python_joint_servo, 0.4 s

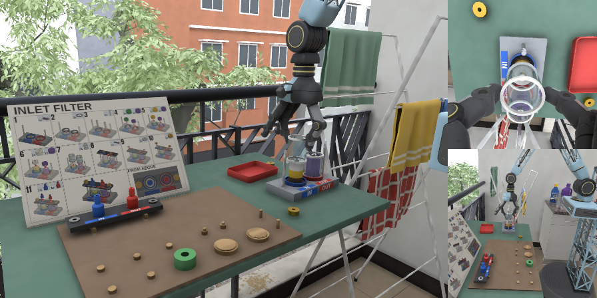R joints -5 33 0 118 -1 29 -2, 629 51 164, 0 0 -100, 99 14 0, 52, tips 0 -39 176, 30 107 170, 0 37 178, -30 109 170. Torso joints 586. Base. Camera -64 698 386, 83 -48 -27, -50 -87 2
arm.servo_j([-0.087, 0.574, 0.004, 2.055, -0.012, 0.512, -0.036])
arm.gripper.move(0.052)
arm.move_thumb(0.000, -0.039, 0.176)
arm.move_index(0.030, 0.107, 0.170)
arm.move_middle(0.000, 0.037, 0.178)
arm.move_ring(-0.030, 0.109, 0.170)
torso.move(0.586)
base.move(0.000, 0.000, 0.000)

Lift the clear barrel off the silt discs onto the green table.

arm.servo_j([-0.131, 0.508, 0.006, 2.009, -0.011, 0.629, 0.008])
arm.gripper.move(0.037)
arm.move_thumb(0.000, -0.027, 0.173)
arm.move_index(0.030, 0.103, 0.173)
arm.move_middle(0.000, 0.019, 0.174)
arm.move_ring(-0.030, 0.102, 0.174)
